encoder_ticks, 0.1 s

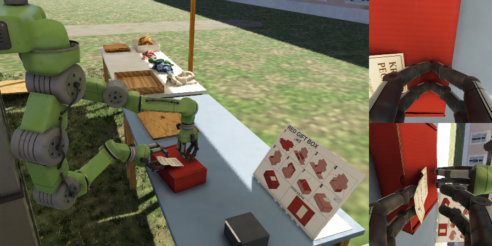R joints -43 -35 30 93 -43 -53 82, 481 -32 132, 91 3 -42, 42 -1 91, 33, tips 19 -27 146, 18 22 146, -18 21 146, -18 -27 146. L joints -23 36 29 19 29 -98 -126, 616 -23 99, 4 0 -100, 100 2 4, 0, tips 19 8 146, 18 -6 146, -18 -7 146, -18 6 146. Torso joints 785. Base. Camera -2 -1006 848, 46 77 -45, 86 -50 3
1560,1653,2390,3105,1563,1446,2980,33,19,-27,146,18,22,146,-18,21,146,-18,-27,146,1789,2463,2378,2259,2382,928,614,0,19,8,146,18,-6,146,-18,-7,146,-18,6,146,785,0,0,2048

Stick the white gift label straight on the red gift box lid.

1609,1560,2459,3191,1701,1408,2846,33,19,-28,146,18,22,145,-18,22,146,-18,-28,146,1781,2386,2451,2284,2396,898,635,0,19,6,146,18,-4,145,-18,-5,146,-18,3,145,786,0,0,2048
